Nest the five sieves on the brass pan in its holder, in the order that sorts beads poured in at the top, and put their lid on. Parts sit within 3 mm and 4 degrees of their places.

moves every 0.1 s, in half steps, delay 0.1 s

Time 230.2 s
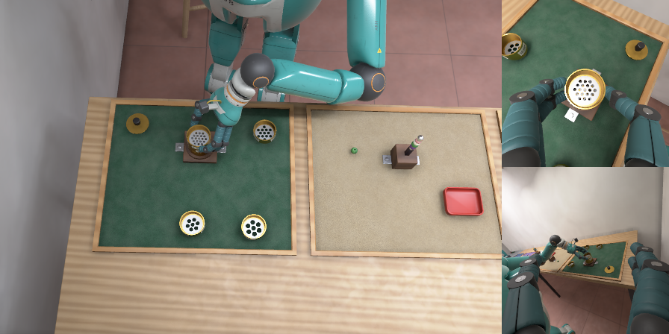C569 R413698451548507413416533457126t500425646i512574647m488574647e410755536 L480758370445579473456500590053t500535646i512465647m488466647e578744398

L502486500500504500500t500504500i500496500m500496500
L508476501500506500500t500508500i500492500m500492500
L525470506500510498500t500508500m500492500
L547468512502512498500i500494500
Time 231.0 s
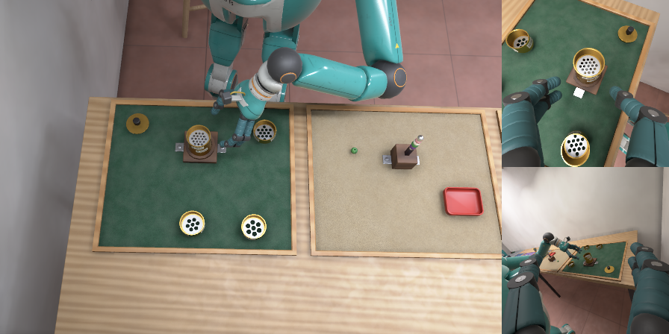C569 R413698451548507413416533457126t500425646i512574647m488574647e410755536 L495753374444581481468500595072t500545645i512456647m488456647e593741400

L589534521502514498500e588502549
L574530517502514498500
L555522512502512498500
L538516507500510498500
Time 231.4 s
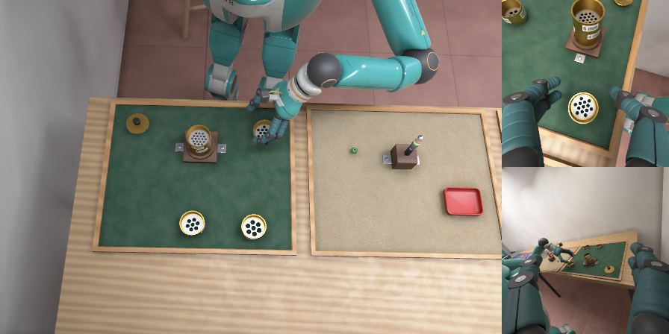C569 R413698451548507413416533457126t500425646i512574647m488574647e410755536 L515759378443581487478500598072t500545645i512456647m488456647e613741410

L519508503
hold
hold
L502516500t500496500i500504500m500504500
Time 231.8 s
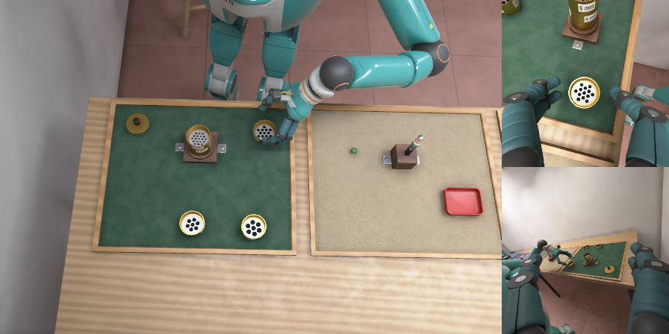C569 R413698451548507413416533457126t500425646i512574647m488574647e410755536 L520761379443581489482500598072t500545645i512456647m488456647e618741414

L504530499t500495500m500505500
L504536499t500495500i500505500m500505500
L502536500t500498500i500501500m500501500
L500528500t500495500i500504500m500504500
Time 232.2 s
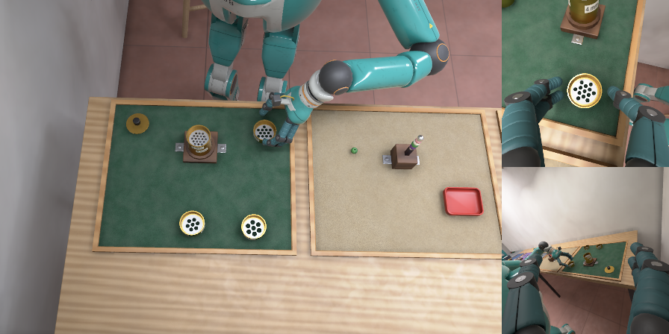C569 R413698451548507413416533457126t500425646i512574647m488574647e410755536 L520766379443581489482500598065t500541645i512459647m488460647e618742416

L500516500t500498500i500501500m500501500
L500506500t500495500i500504500m500504500
L500502500t500501500i500501500m500499500
Lm500499500
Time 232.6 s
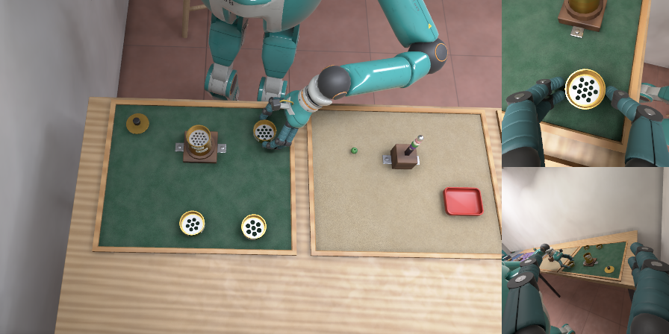C569 R413698451548507413416533457126t500425646i512574647m488574647e410755536 L520770379443581489482500598059t500538646i512461647m488462647e618744418

Lm500499500
Lt500495500i500504500m500504500
L500502500t500495500i500505500m500505500
Lt500495500i500505500m500505500
Lt500501500i500501500m500505500
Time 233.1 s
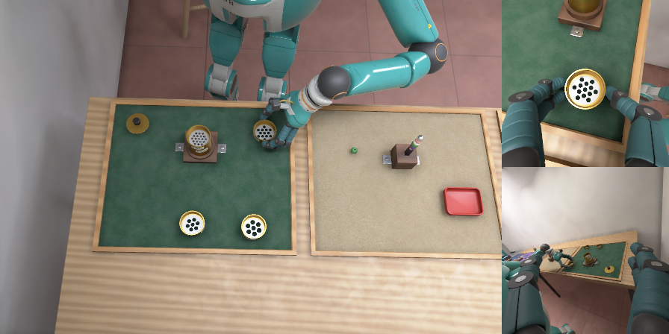C569 R413698451548507413416533457126t500425646i512574647m488574647e410755536 L520770379443581489482500598055t500536646i512464647m488464647e618744418

Lt500501500m500505500
Lt500496499i500503499m500502499
Lt500491499i500506499m500503500
Lt500488498i500507499m500504499
L498498500m500506499
L498490498500498500500i500508499m500507499
L498476498500494500500
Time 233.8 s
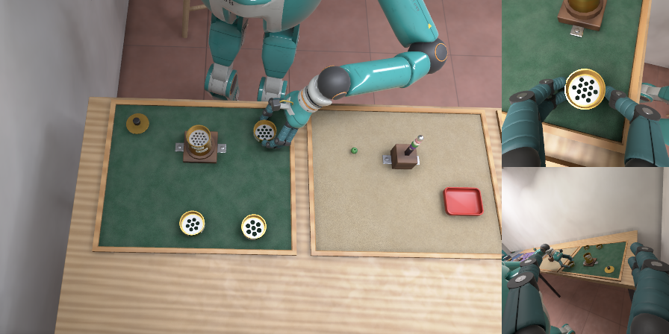C569 R413698451548507413416533457126t500425646i512574647m488574647e410755536 L520771379443581489482500598052t500535645i512465647m488466647e618744418

L496458499500490500500
L492446499500488500500
L479434496500486500500e471486465
L462428493500484500500
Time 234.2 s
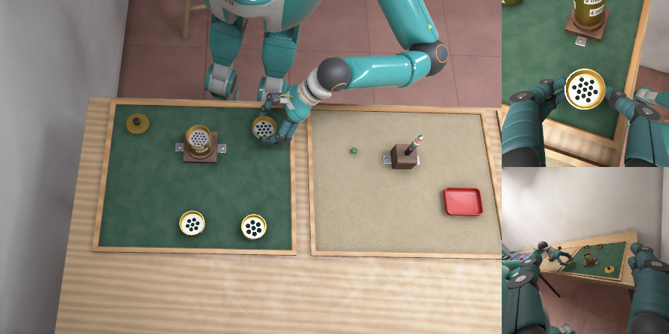C569 R413698451548507413416533457126t500425646i512574647m488574647e410755536 L519763379444581486476500597051t500535645i512465647m488467647e617742414

L439442489500484500500
L426462483500486500500
L426478483500486500500
L434486485500486500500
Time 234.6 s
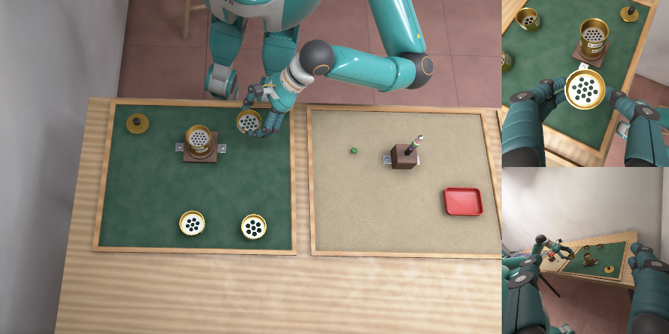C569 R413698451548507413416533457126t500425646i512574647m488574647e410755536 L508750376446582479465500594051t500535645i512465647m488467647e604739403

L452494490500488502500
L466498494500492502500
L483500497500496500500
hold
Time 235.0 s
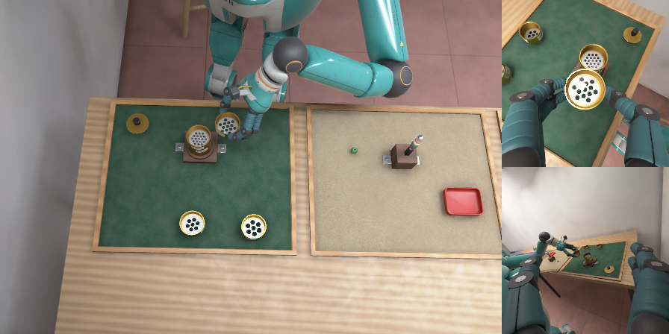C569 R413698451548507413416533457126t500425646i512574647m488574647e410755536 L496749374448581475457500590051t500535645i512465647m488467647e592738397

hold
hold
hold
L475500494
L447502489e449502489
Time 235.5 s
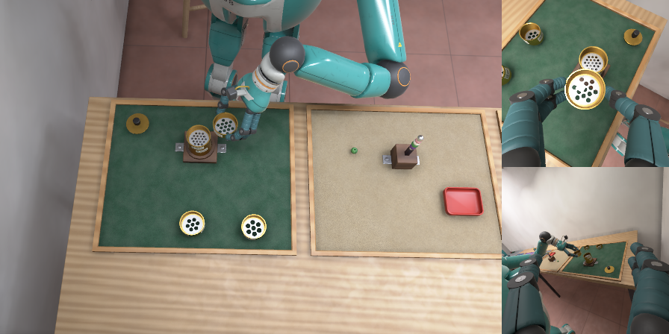C569 R413698451548507413416533457126t500425646i512574647m488574647e410755536 L496749374448582475456500590051t500535645i512465647m488467647e591738397

L436504485e439502489
L441506486
L457506489
L473508495
